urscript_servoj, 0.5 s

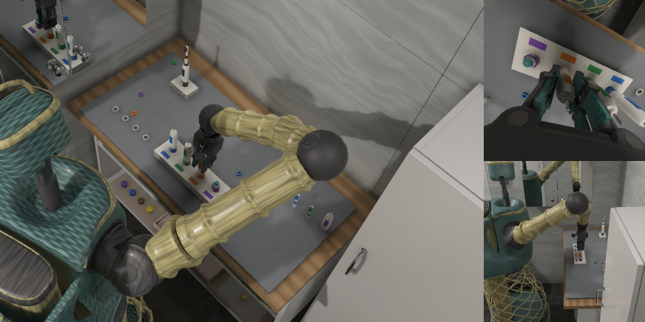R joints 137 35 36 129 114 49 76, 550 -141 121, -4 5 -100, 16 99 5, 24. Torso joints 575. Base. Camera -407 -568 1688, 54 17 -82, 46 -88 13
servoj([2.3831, 0.6034, 0.6234, 2.2587, 1.9869, 0.8613, 1.3306])
rq_move(200)
set_torso([0.575])
set_base([0.000, 0.000, 0.0000])

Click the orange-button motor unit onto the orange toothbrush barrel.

servoj([2.3751, 0.5988, 0.6195, 2.2585, 1.9774, 0.8516, 1.3368])
rq_move(255)
